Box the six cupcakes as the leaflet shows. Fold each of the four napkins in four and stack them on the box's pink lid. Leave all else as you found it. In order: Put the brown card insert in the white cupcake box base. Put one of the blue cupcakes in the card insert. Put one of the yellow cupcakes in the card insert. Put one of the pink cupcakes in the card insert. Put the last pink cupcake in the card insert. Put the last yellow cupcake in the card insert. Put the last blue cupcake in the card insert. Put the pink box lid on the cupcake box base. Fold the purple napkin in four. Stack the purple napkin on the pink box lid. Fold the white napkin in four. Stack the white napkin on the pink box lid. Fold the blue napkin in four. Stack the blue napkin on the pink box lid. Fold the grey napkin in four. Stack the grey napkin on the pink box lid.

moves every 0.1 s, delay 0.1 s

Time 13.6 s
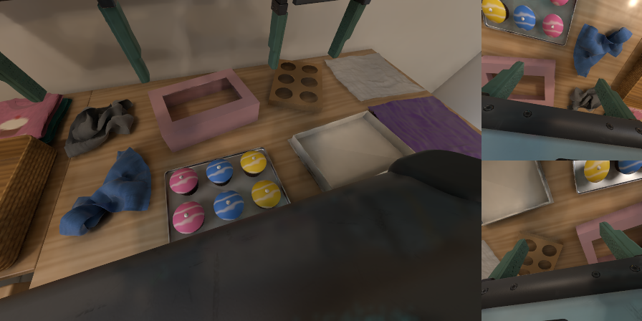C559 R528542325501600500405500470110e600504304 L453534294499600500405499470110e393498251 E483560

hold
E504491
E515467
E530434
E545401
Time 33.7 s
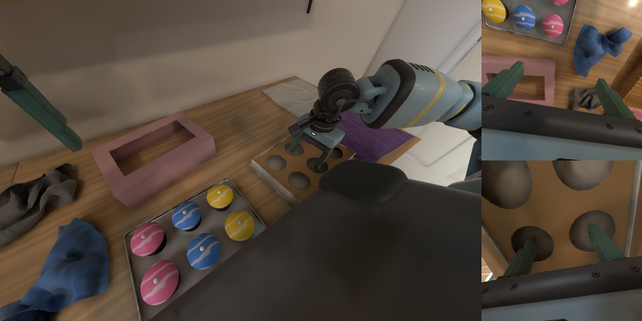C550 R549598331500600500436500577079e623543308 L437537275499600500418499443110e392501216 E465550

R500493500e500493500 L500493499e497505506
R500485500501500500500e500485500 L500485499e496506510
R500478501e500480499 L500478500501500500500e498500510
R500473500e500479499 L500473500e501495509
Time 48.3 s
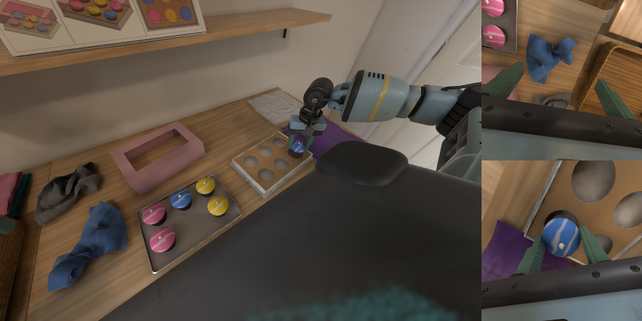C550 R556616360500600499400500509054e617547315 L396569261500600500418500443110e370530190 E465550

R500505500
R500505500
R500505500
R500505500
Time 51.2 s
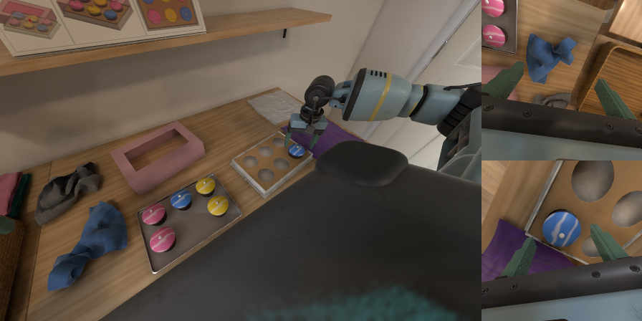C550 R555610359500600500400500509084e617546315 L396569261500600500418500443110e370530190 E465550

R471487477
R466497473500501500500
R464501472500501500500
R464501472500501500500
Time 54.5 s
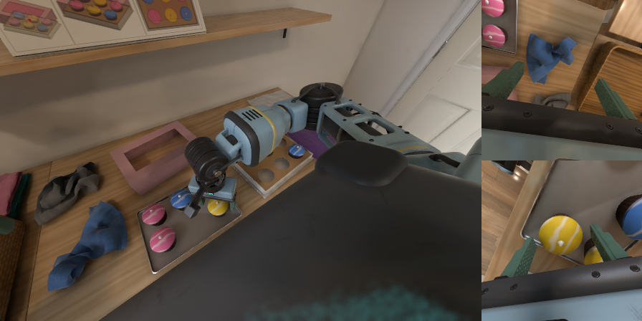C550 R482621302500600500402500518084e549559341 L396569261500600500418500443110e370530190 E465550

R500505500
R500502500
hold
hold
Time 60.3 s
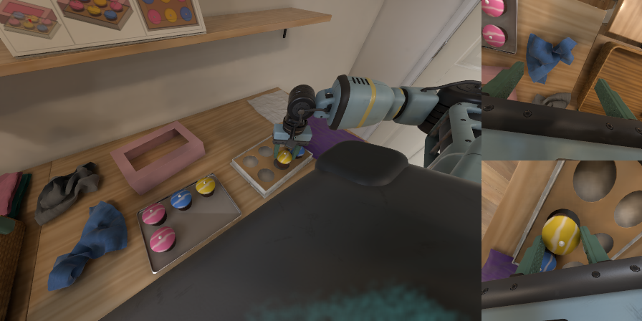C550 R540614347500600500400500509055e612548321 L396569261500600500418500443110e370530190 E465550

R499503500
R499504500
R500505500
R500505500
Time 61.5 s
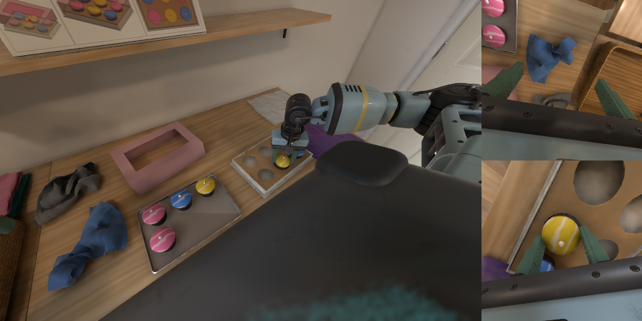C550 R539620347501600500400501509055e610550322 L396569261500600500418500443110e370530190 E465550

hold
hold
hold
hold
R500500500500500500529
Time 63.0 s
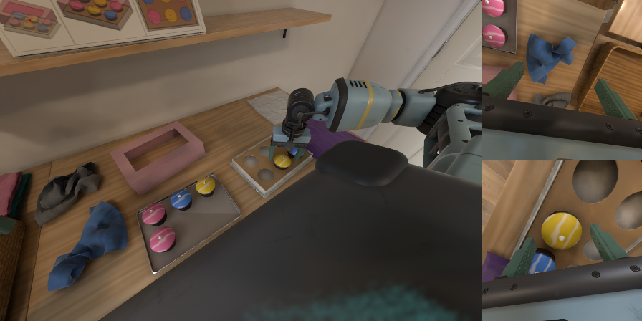C550 R539613346500600500400500509084e612548321 L396569261500600500418500443110e370530190 E465550

R477479481500501499500
R468489477
R464497474500501500500
R463501472
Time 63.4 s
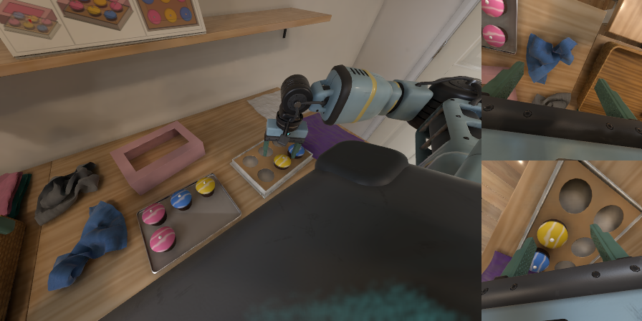C550 R528605338500600500400500510084e603549328 L396569261500600500418500443110e370530190 E465550

R463501472500501500500e465502521
R463501473
R463500473499501501500
R463500473499501501500
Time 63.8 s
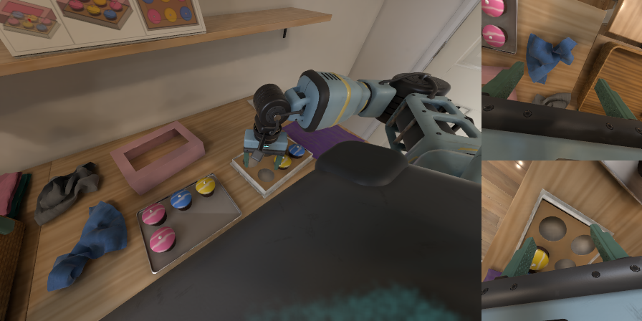C550 R512605326500600500401500511084e586550336 L396568261500600500418500443110e370530190 E465550

R463500473500501500500
R463501472500501500500
R463501472e452502508
R463500473500501501500e452500505
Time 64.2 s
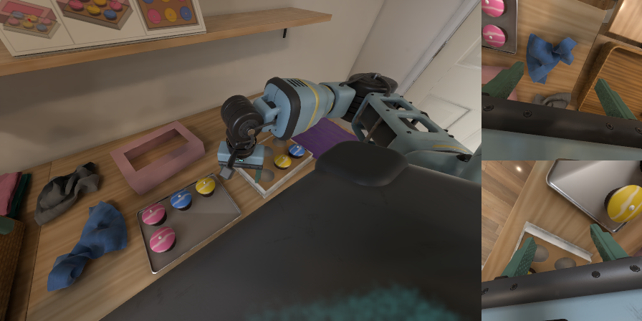C550 R496606314500600500401500513084e565552341 L396568261500600500418500443110e370530190 E465550

R463500473
R464501472499501500500
R464500472
R463500472500501501500
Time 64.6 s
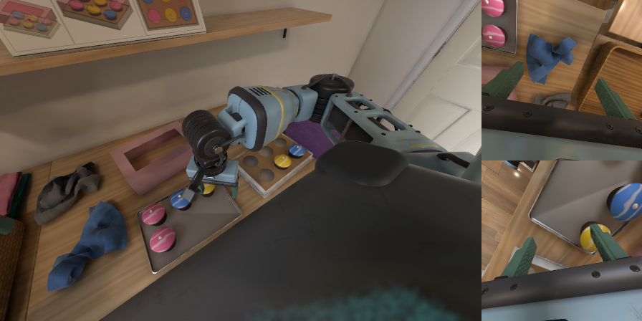C550 R478606300500600500401500515084e543553341 L396568261500600500418500443110e370530190 E465550

R463500473500501501500
R464500473500501500500
R464500473500501500500
R463501473
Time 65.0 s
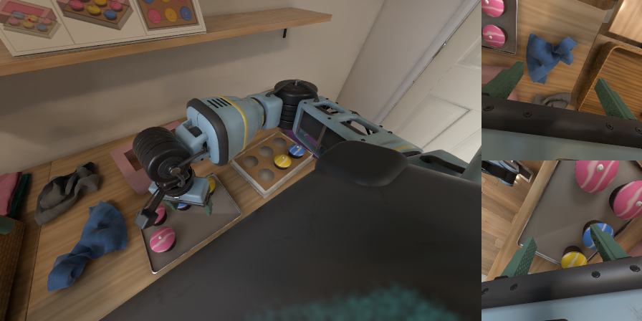C550 R464606290500600500401500516084e523554335 L396568261500600500418500443110e370530190 E465550

R464501473500501501500
R470505477
R477509483
R488512491
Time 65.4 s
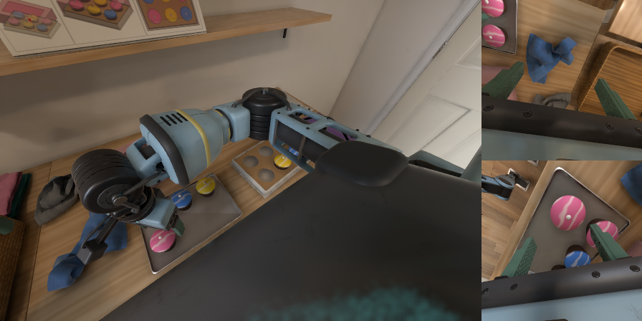C550 R449607280500600501402500517084e509556327 L396568261500600500418500443110e371530190 E465550

R496511497
R500506501
hold
hold
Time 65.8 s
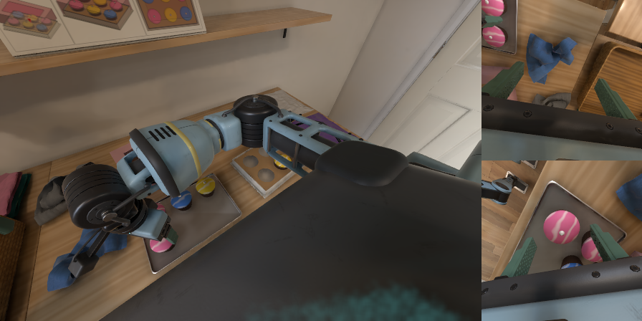C550 R447611278499600500401499517084e508557326 L396568261500600500418500443110e370530190 E465550

hold
R500502500
R500505500
R500509500
R500512500
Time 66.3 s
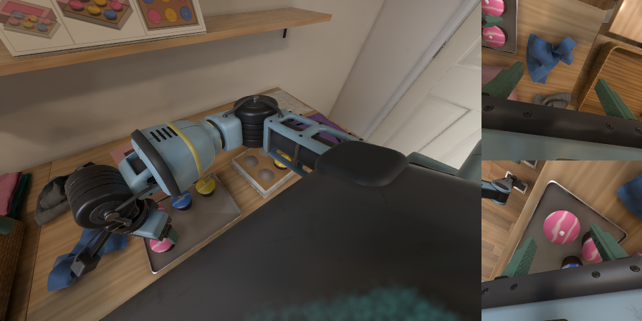C550 R447613278499600500401499517084e508558326 L396568261500600500418500443110e370530190 E465550

R500515500500501500500
R500517500
R500516500
R500513500
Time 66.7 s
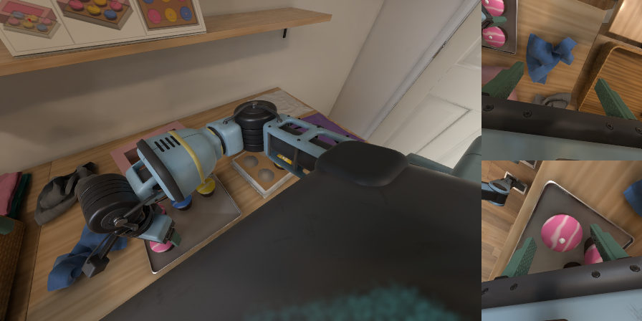C550 R447619278499600500402499518084e509562325 L396568261500600500418500443110e370530190 E465550

R500509500
R500506500
hold
hold
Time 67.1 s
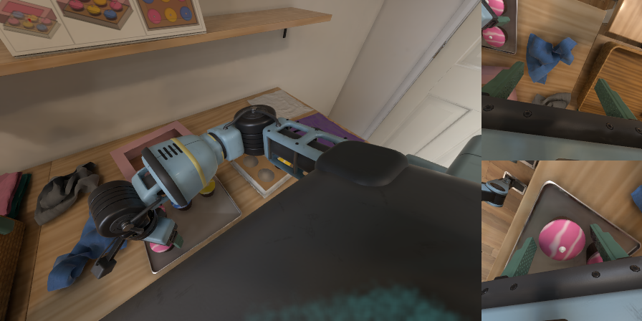C550 R447623278499600500402499518084e509564325 L396568261500600500418500443110e370530190 E465550

hold
R500500500500500500497
R500500500500500500496
hold
R500500500500500500497
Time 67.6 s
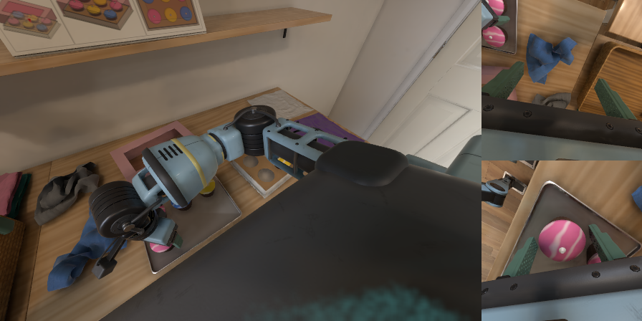C550 R447623278499600500402499518080e509564325 L396568261500600500418500443110e370530190 E465550

hold
R500500500500500500497
hold
R500500500500500500497
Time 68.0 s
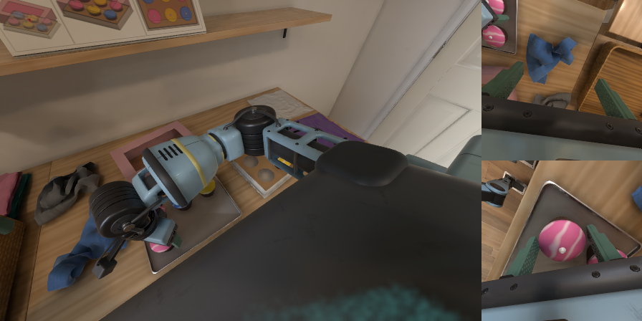C550 R447623278499600500402499518074e509564325 L396568261500600500418500443110e370530190 E465550

hold
R500500500500500500497
hold
R500500500500500500497
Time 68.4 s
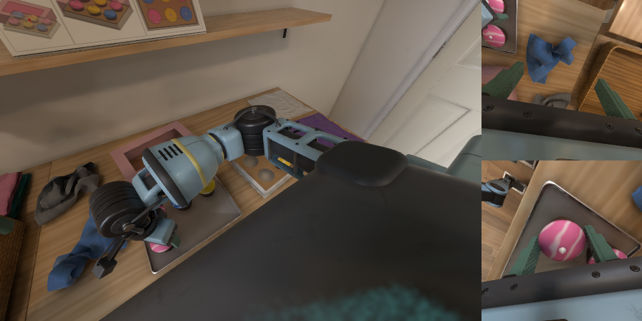C550 R447623278499600500402499518068e509564325 L396568261500600500418500443110e370530190 E465550

hold
R500500500500500500497
hold
hold
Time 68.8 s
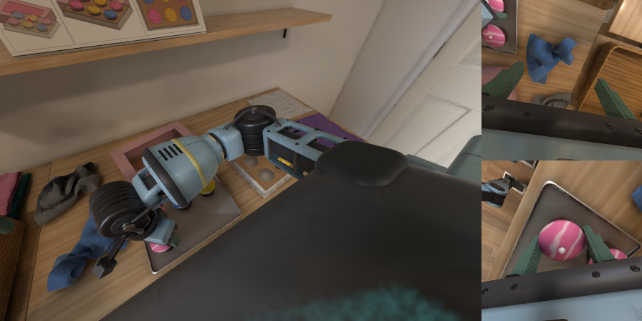C550 R447623278499600500402499518061e509564325 L396568261500600500418500443110e370530190 E465550

hold
hold
R500500500500500500497
R500500500500500500496
R500500500500500500509
R500500500500500500497
hold
hold
R500500500500500500496
R500500500500500500509
R500500500500500500497
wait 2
R500500500500500500496
R500500500500500500509
R500500500500500500497
R500500500500500500496
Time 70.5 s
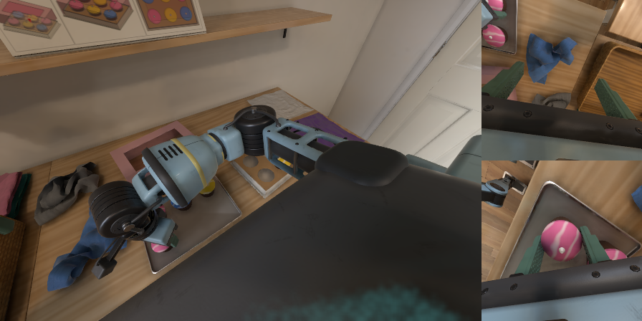C550 R447623278499600500402499518054e509563325 L396568261500600500418500443110e370530190 E465550

R500500500500500500509
R500498500500500500497
R500494500
R499485500500500500496
R500476500500500500509
R501469500500500500497
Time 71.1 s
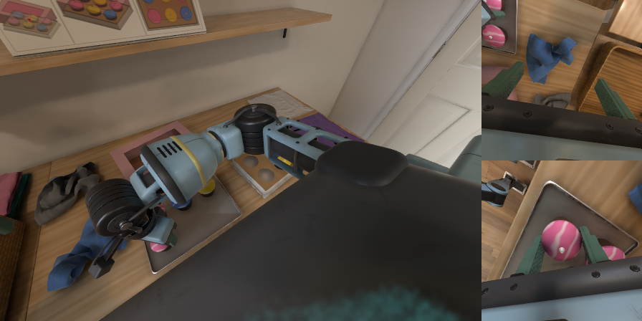C550 R447618278499600500402499518053e508560325 L396568261500600500418500443110e370530190 E465550

R501463500500500500496
R506465505500499499509
R516474512500499499497
R525486518500499500500
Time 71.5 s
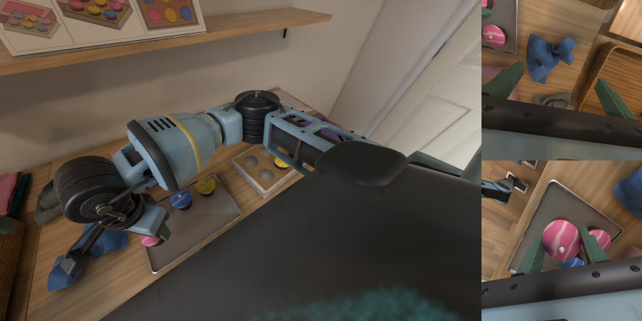C550 R449604280500600500402500517053e511553329 L396568261500600500418500443110e371530190 E465550

R530494522500499500509
R532499523
R532501523500499500500e537497516
R532501523500499500509
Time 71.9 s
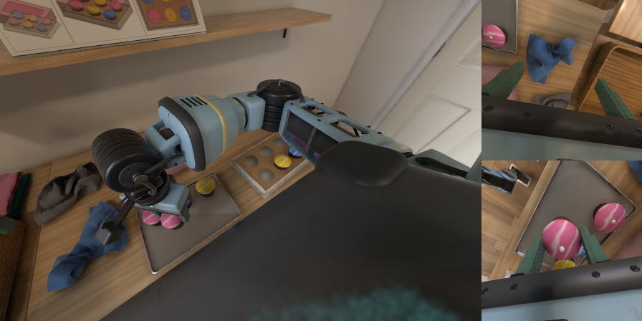C550 R462601289499600500401499516053e526552336 L396568261500600500418500443110e370530190 E465550

R533500524500499499500
R533501524
R532500524500499499500
R532500523
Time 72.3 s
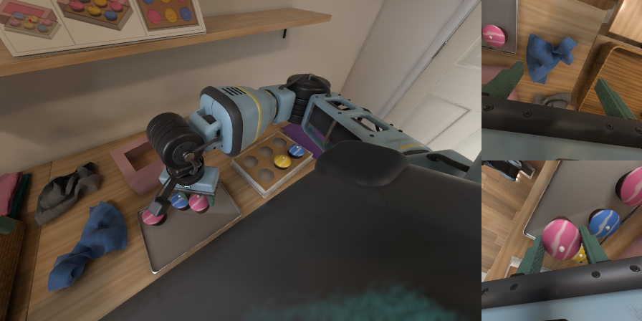C550 R477602299500600500401500515053e544552341 L395569261500600500418500443110e370530190 E465550

R532500523500499500500
R532500524500499500500
R532500524500499500500
R532500523500499499500
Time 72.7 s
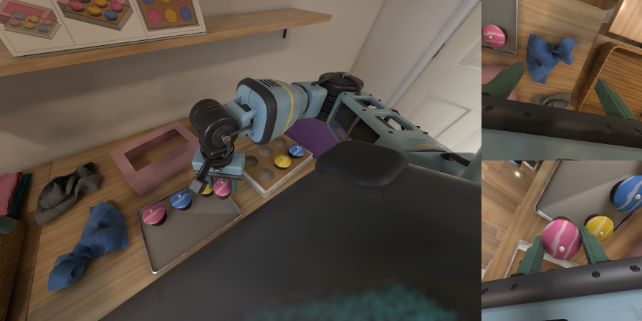C550 R491602310500600500401500513053e564552342 L395569261500600500418500443110e370530190 E465550

R532500523500499499500e542494494
R532500523501499500500
R532500524501499500500
R533500524500499499500
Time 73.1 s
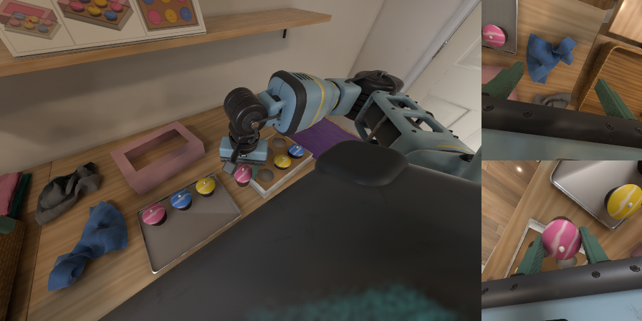C550 R505602320500600500401500511053e582550338 L395569261500600500418500443110e370530190 E465550

R533500523500499499500
R531503522500499500500
R529509521500499500500
R521516516
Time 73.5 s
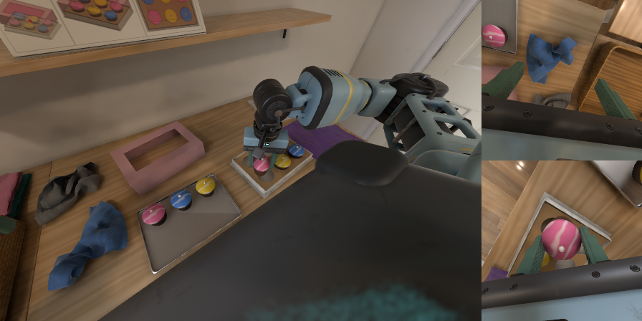C550 R519603330500600500400500510053e598550331 L395569261500600500418500443110e370530190 E465550

R510524508
R502524503
R500517501
R500508500
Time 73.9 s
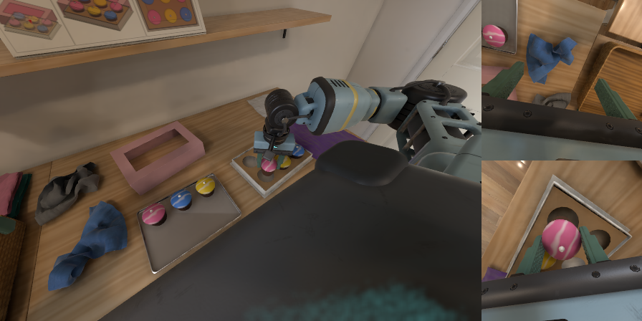C550 R523612333500600500400501509053e600552329 L395569261500600500418500443110e370530190 E465550

R500503500
hold
hold
hold
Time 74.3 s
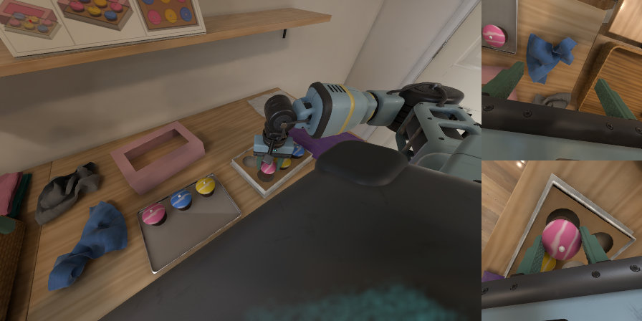C550 R523614333500600500400500509053e600552329 L395569261500600500418500443110e370530190 E465550

hold
R500500499
R500501499
R500503500
R499504500
R499505500
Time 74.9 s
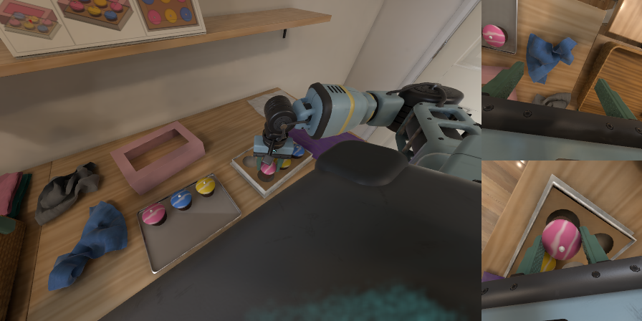C550 R523615333500600500400500509053e600553329 L395569261500600500418500443110e370530190 E465550

R500505500
R500505500
R500505500
R500505499
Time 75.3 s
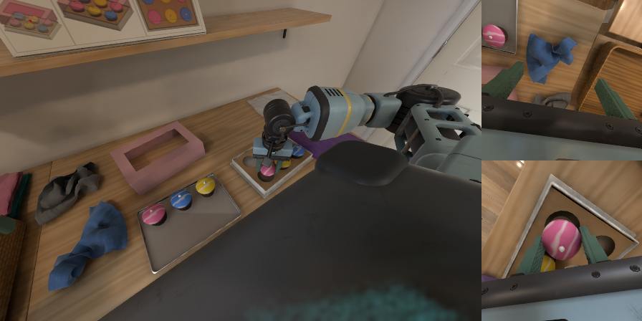C550 R523617333500600500400500509053e599554329 L395569261500600500418500443110e370530190 E465550

R500505499
R500505500
R500505501
R500505500
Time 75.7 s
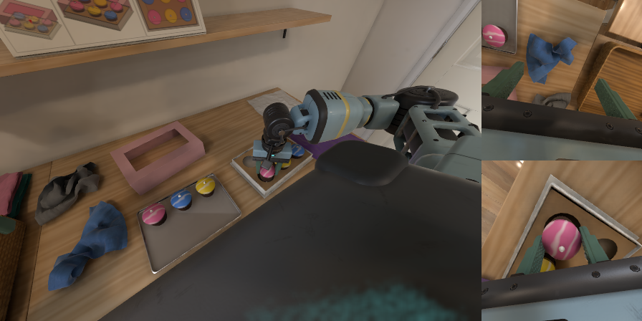C550 R523619333500600500400500509053e599555329 L395569261500600500418500443110e370530190 E465550

R500505500
R500505500e499498501
R499505500
R499504500
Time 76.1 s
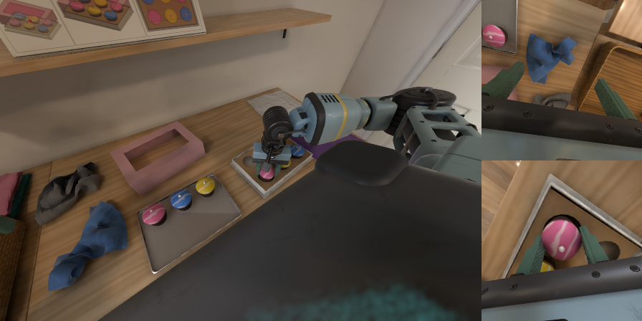C550 R523622333500600500400500509053e599554330 L395569261500600500418500443110e370530190 E465550

R500503500
R500500500
hold
hold
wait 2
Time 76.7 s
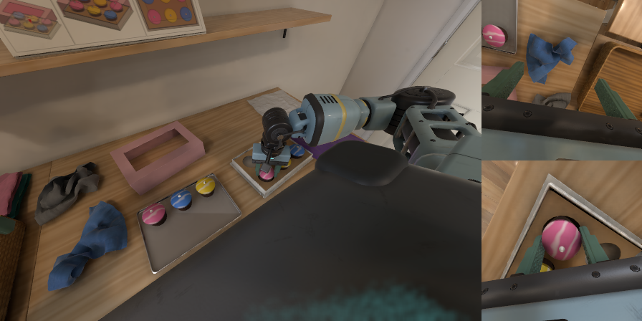C550 R523622333500600500400500509053e599554330 L396569261500600500418500443110e370530190 E465550

hold
R501500500500500500531
hold
hold
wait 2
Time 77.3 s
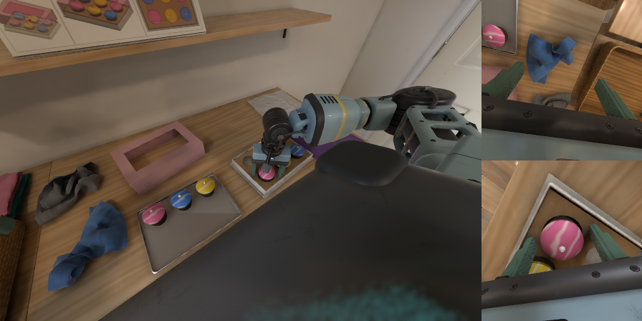C550 R523622333500600500400500509084e599554330 L396569261500600500418500443110e370530190 E465550

hold
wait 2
R500494500
R500488500
R500478499
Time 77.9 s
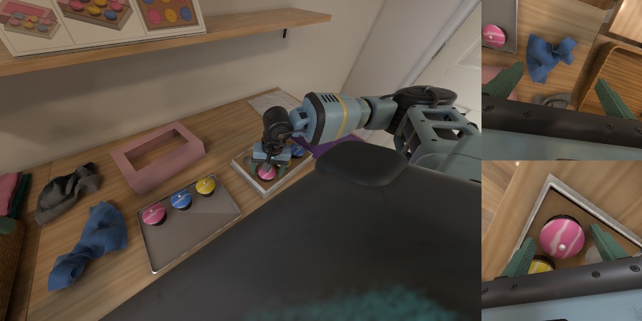C550 R523620333500600500400500509084e599554330 L396569261500600500418500443110e370530190 E465550

R498469499
R489467495
R478471490
R467483486
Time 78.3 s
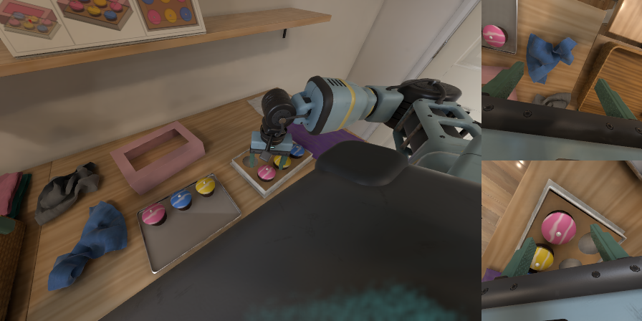C550 R518606331500600500400500510084e595551332 L395569261500600500418500443110e370530190 E465550

R460495483500501500497
R457500481500502500496e452503517
R456501481e451501515
R456501481
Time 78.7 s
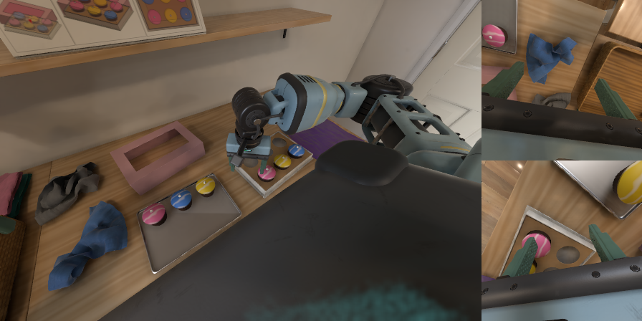C550 R500605323501600500401501511080e575552340 L395569261500600500418500443110e370530190 E465550

R456501481500501501500
R456499482500502501500
R457501481
R457501481500501500500
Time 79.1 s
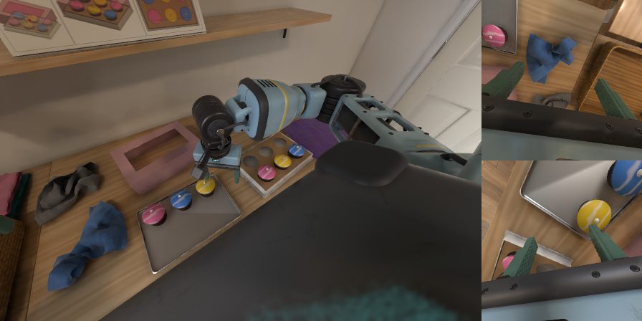C550 R481605315500600500401500513080e553554342 L396569261500600500418500443110e370530190 E465550

R457501481
R457500481500501501500
R457500481
R457500481500501501500
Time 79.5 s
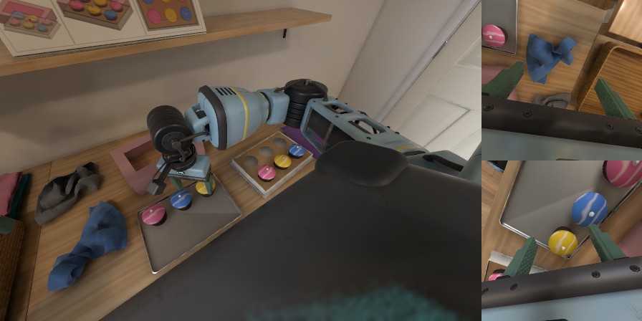C550 R462606306500600500401500515080e532555338 L396569261500600500418500443110e370530190 E465550

R457501481500501500500
R457501481500502500500
R458501482
R464505485
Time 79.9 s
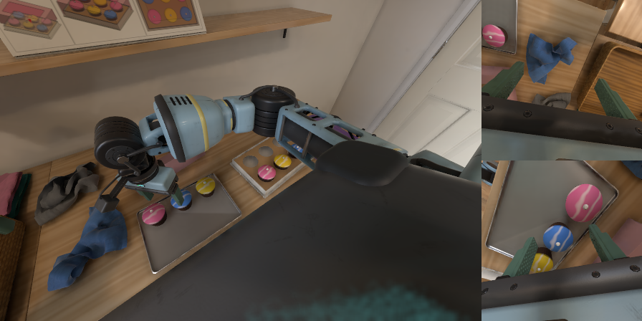C550 R443606298501600500401501517080e513555330 L396569261500600500418500443110e370530190 E465550

R473509488500501501500
R486512493
R496511499
R500507501
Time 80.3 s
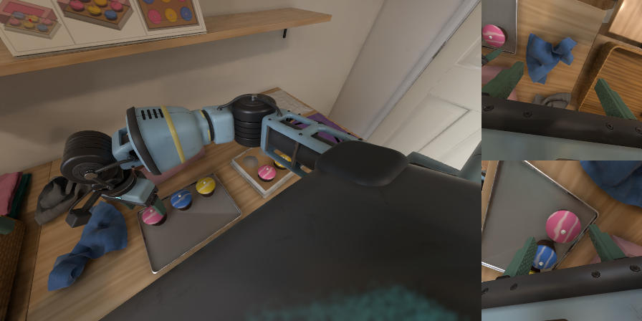C550 R435611295500600500402500518080e506557325 L396569261500600500418500443110e370530190 E465550

hold
hold
hold
R500502500
R500504500
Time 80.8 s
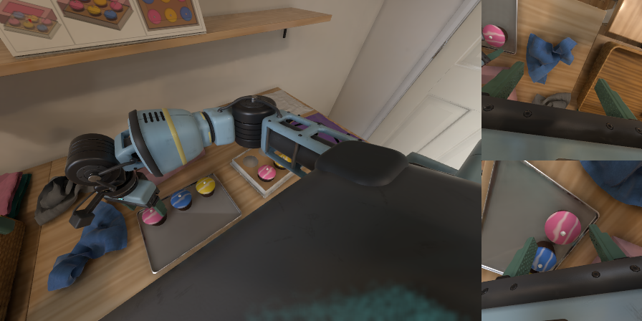C550 R435611295500600500402500518080e507557325 L396569261500600500418500443110e370530190 E465550

R500508501
R500512501
R500515501
R499516501
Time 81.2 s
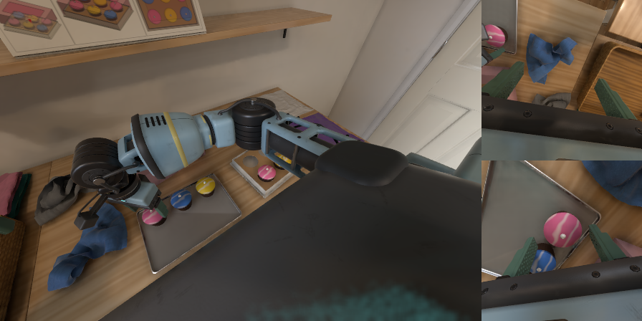C550 R435615295500600500402500518080e507560325 L396569261500600500418500443110e370530190 E465550

R500515500
R500514500
R500509500
R500505500
